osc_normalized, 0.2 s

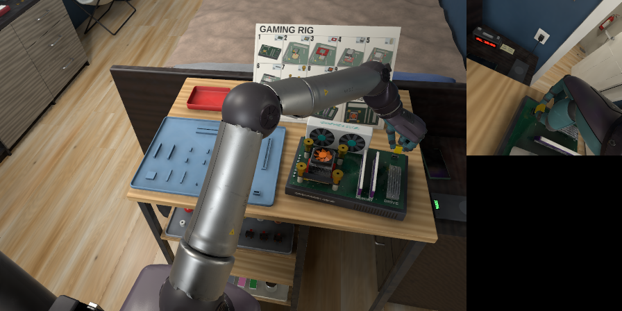R 609 -345 96, 3 0 -100, -4 -100 0, 5, tips 15 32 124, 16 58 125, 6 45 63, -10 43 56, -22 42 51. Base. Camera -109 -193 774, 62 28 -73, 33 -94 -8

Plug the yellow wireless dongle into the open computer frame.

[0.000, 0.001, -0.005, 0.006, -0.001, 0.000, 1.00, 0.000, 0.000, 0.000, 0.000, 0.000, 0.000, 0.000, 0.000, 0.000, 0.000, 0.000, 0.000, 0.000, 0.000, 0.000, 0.000, 0.000, 0.000]
